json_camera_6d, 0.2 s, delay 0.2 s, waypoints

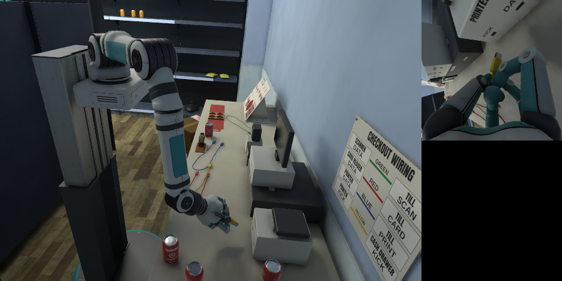R 59 279 943, 61 41 67, -79 40 47, 24, tips 0 23 111, 19 -10 106, 8 7 134, 16 -21 79, -5 -2 140. Base. Camera 760, 5 -88 -46
{"arm": {"position": [0.059, 0.279, 0.943], "rotation": [0.079, 0.816, -0.573, -0.785, 0.405, 0.469], "gripper": 0.024, "thumb": [0.000, 0.023, 0.111], "index": [0.019, -0.010, 0.106], "middle": [0.008, 0.007, 0.134], "ring": [0.016, -0.021, 0.079], "little": [-0.005, -0.002, 0.140]}, "base": [0.000, 0.000, 0.000]}

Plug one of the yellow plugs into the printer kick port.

{"arm": {"position": [0.062, 0.273, 0.939], "rotation": [-0.045, 0.905, -0.424, -0.726, 0.262, 0.636], "gripper": 0.023, "thumb": [0.000, 0.025, 0.109], "index": [0.019, -0.010, 0.106], "middle": [0.007, 0.006, 0.133], "ring": [0.015, -0.020, 0.084], "little": [-0.003, -0.001, 0.140]}, "base": [0.000, 0.000, 0.001]}
